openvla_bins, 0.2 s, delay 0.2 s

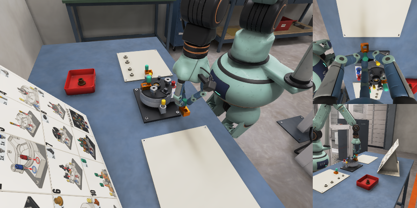R 86 -12 512, -4 74 67, -97 -19 14, 10, tips 0 -12 146, 12 7 147, -11 6 146. Base. Camera 453, 4 -73 -68

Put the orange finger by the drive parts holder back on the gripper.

110 101 138 130 101 103 0 128 128 128 128 128 128 128 128 128 128 128 128
